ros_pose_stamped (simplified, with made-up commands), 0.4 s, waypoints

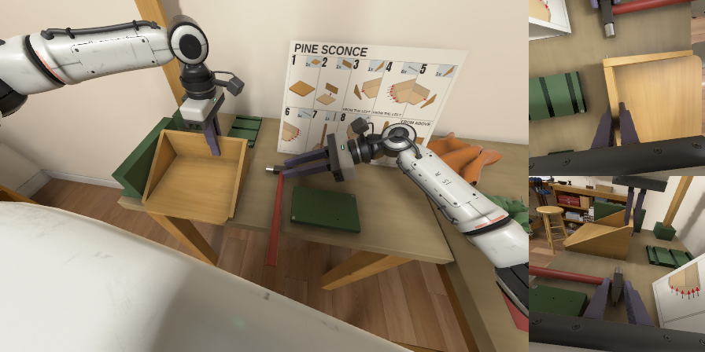R 476 74 24, -19 85 -49, 98 22 0, 30. L 450 284 56, 0 1 -100, -99 -17 0, 10. Base. Head 20 52. Camera 141 25 414, 58 21 -79, 34 -94 0
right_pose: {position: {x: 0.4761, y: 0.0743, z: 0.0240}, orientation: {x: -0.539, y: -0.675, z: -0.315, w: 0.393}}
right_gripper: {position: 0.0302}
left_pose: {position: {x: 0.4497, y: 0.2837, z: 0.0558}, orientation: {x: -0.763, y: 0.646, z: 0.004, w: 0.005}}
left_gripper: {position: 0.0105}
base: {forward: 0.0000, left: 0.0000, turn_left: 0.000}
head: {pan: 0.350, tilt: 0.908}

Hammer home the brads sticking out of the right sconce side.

right_pose: {position: {x: 0.4771, y: 0.0699, z: 0.0270}, orientation: {x: -0.539, y: -0.675, z: -0.315, w: 0.393}}
right_gripper: {position: 0.0297}
left_pose: {position: {x: 0.4497, y: 0.2843, z: 0.0559}, orientation: {x: -0.762, y: 0.647, z: -0.001, w: 0.005}}
left_gripper: {position: 0.0000}
head: {pan: 0.348, tilt: 0.908}
